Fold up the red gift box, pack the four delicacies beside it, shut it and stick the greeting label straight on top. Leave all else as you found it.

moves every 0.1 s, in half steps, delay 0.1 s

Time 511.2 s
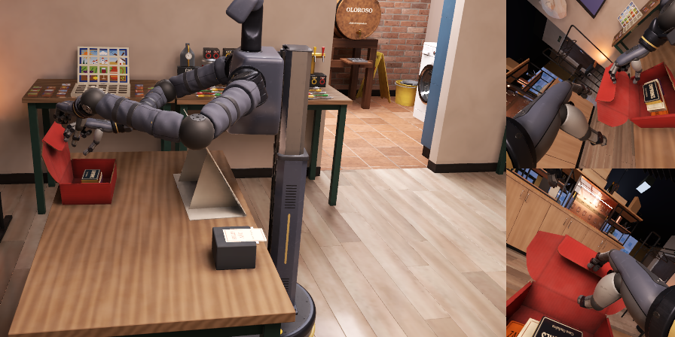C520 R359652706440577477423437490080t515501625i524594626m506598626r490540566l479539559e420623800 L366626657461589524549543424096t515510624i524398626m507396626r490460566l478461560e467604598

R540460506502500487500m500523495e491472514
R529452503503500480500i500504499m500511497 Li500497499
R517444502506498477500m501493501
R503438501508496473500m500488503 L496500502498502501500
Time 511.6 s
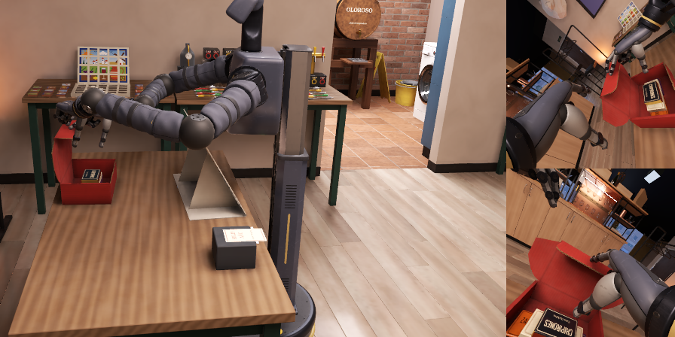C520 R366642707451585479415448488096t515488623i524605625m506618622r490540566l479539559e418616802 L366626657461589524549543424096t515511623i524395624m507395626r490460566l478461560e467604598

R489434501509492470500m500488503 L493502508498506501500
R474432503514482467500e483422498 L485502515496510502500
R462432505519472467500 L476504520497514504500
R456434508522464472500 L472502524496518505500
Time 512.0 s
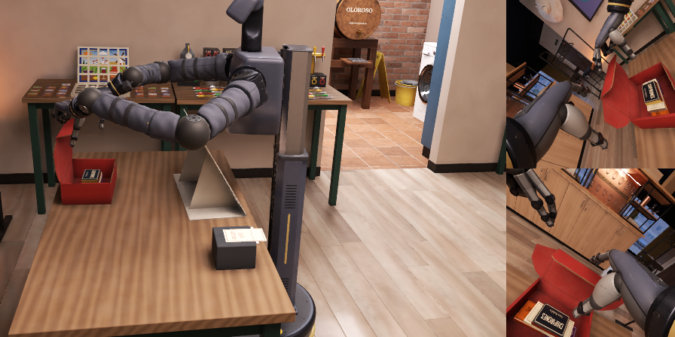C520 R361628708474595485408471472096t515488623i524604625m506606625r490540566l479539559e414601801 L363626660461588525543542420096t515511623i524394624m507395626r490460566l478461560e462606600

R458444511520456478500 L472500529496518505500
R463454515517452484500 L473496530497518506500
R468466522513450491500 L475496529498516505500
R473478526508446498500 L477496528498516505500
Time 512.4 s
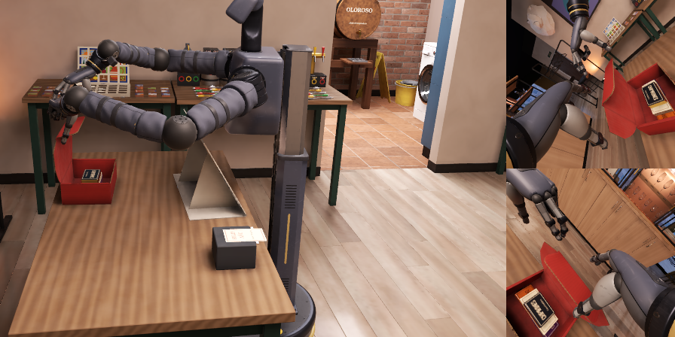C520 R353617712491599492421488440096t515488623i524604625m506606625r490540566l479539559e414591800 L357626666461588528530541414096t515511623i524394624m507395626r490460566l478461560e453608607

R477488528505446504500 L479498529499516507500e468498524
R479500532502446508500 L483498527499514507500e469498523
R482508530499446512500 L484500525498514505500
R483516532497448515500 L485504522498514505500
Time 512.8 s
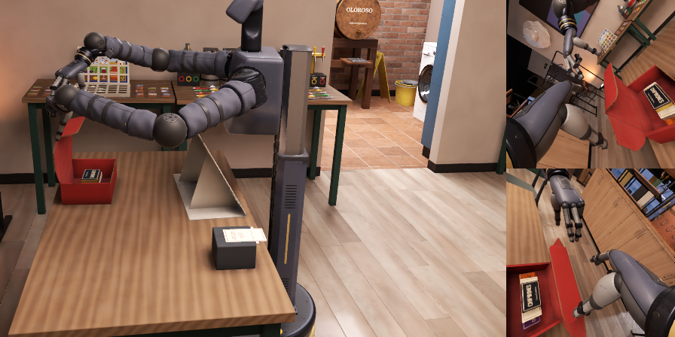C520 R349616718490599489453486413096t515488623i524604625m506606625r490540566l479539559e414594802 L353625672461586532518542411096t515511623i524394624m507395626r490460566l478461560e447608612

R484522534494450519500 L485506519498514505500
R485528535491450521500 L489508517498514505500
R487532534487452523500 L491510516498512505500
R486538533484454525500 L491514514497512504500
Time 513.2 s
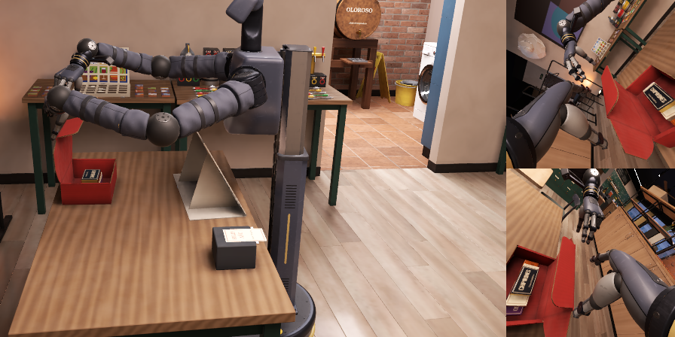C520 R345622725481595477490475404096t515488623i524604625m506606625r490540566l479539559e415603804 L350627676461585535507541409096t515511623i524394624m507395626r490460566l478461560e442610617

R485542531481456528500 L491518514497514504500
R483546532478458528500 L492520511498514505500
R484542529479464525500 L493520508498512505500
R491526516488478516500 L497512504497508504500
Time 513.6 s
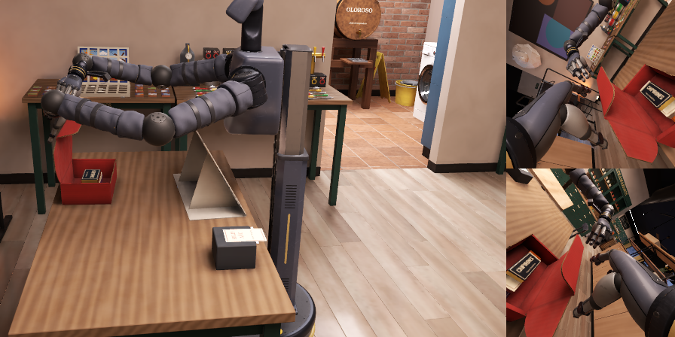C520 R341631731473585455525461411096t515488623i524604625m506606625r490540566l479539559e416611801 L348631679461584538496540408096t515511623i524394624m507395626r490460566l478461560e438611622

L501504502
L503498501500500500500
hold
R500498500500500500500 L500500500
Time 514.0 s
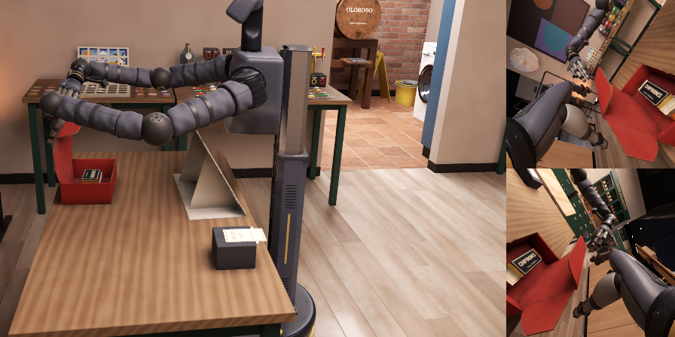C520 R341632731473584453529461413096t515488623i524604625m506606625r490540566l479539559e416611800 L348632679461584538495539408096t515511623i524394624m507395626r490460566l478461560e438611623

R498500501
hold
L500500500
hold
hold
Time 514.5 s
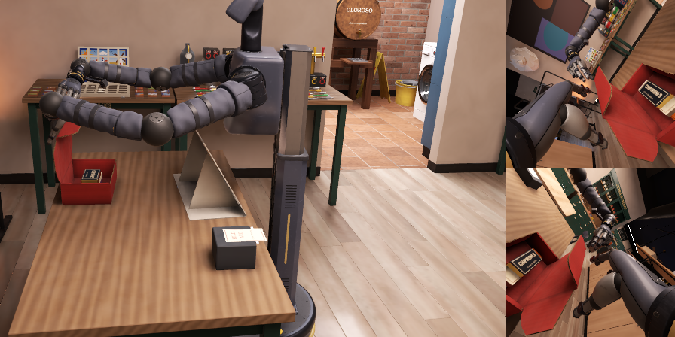C520 R341632731473584453529461413096t515488623i524604625m506606625r490540566l479539559e416611800 L348632679461584538495539408096t515511623i524394624m507395626r490460566l478461560e438611623

R496518500500504500500 L496518500500496500500
R491536500500506500500 L491536500500492500500
R491544500 L493544499
R497542499500502500500 L497540499
